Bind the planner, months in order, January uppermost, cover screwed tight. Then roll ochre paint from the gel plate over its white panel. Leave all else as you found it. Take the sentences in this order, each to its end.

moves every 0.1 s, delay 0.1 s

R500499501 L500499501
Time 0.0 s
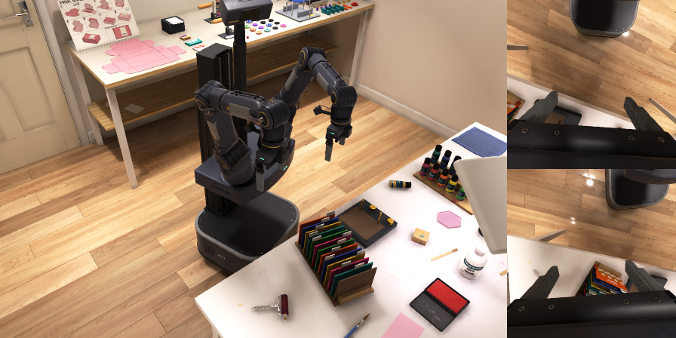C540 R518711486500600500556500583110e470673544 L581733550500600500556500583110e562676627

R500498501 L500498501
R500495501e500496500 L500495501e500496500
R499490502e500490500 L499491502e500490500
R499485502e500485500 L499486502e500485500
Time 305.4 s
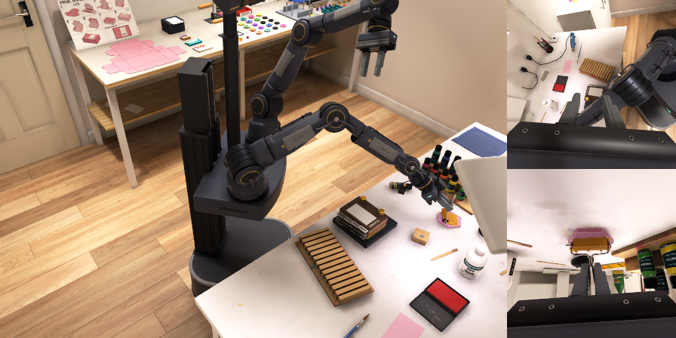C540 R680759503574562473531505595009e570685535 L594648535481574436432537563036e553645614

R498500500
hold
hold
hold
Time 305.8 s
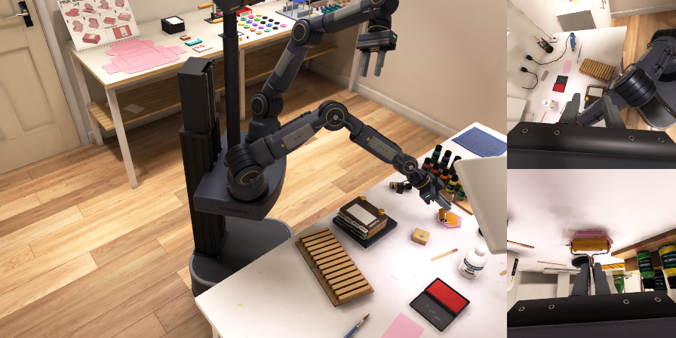C540 R679759503574562472531505595009e569684536 L594648535481574436432537563036e553645614

R499498500
R499494500
R499486500
R497477499
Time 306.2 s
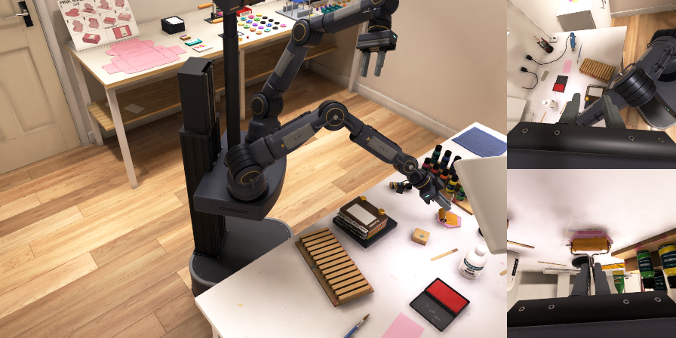C540 R679759503573562473531505595009e569683536 L594648535481574436432537563036e553645614

R487472498500502499500
R475471497500504499500
R459473495500508500500
R445475492500511500500
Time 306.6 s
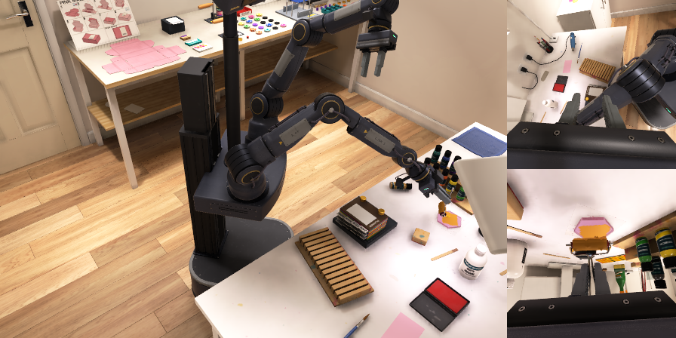C540 R674749503573562471534504594009e564675537 L594648534481574436432537563036e553645614

R436477490500513500500
R434478489500514500500
R432479489500514500500
R432480489500514500500
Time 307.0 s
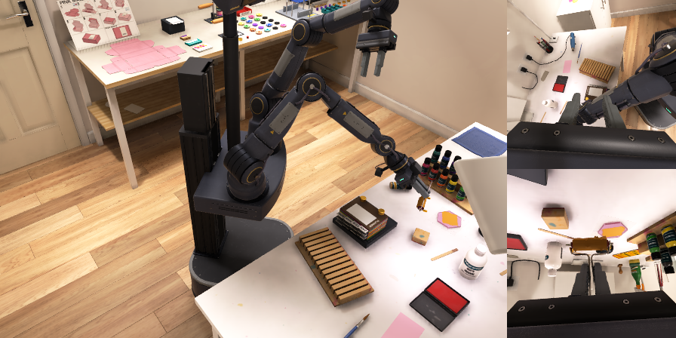C540 R650740499568562460548504587009e548663550 L594648535481574436432537563036e553645614

R432482490500515500500
R432486491499515500500
R432493492499514500500
R434500493500513501500
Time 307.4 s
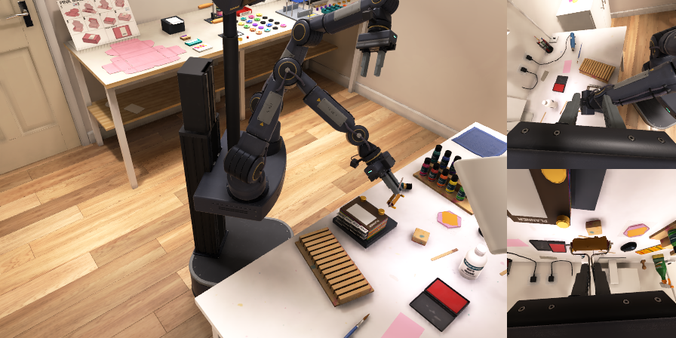C540 R623733495559562447565504576009e530658562 L594648535481574436432537563036e553645614

R439507494500513501500
R449512496500511500500
R464511498499508500500
R480507499
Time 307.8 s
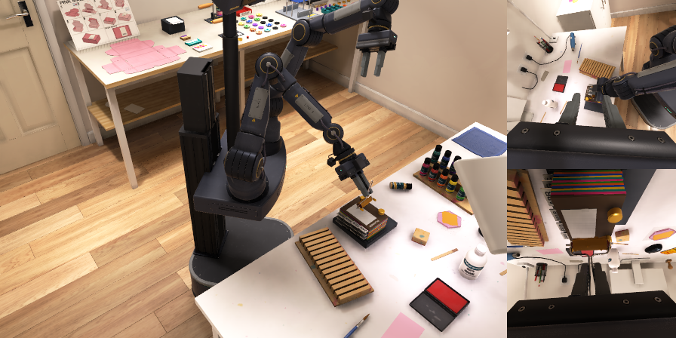C540 R598735493549562438576504564009e517660572 L594648535481574436432537563036e553645614

R493503500500502500500
hold
R499499500500500500500
hold
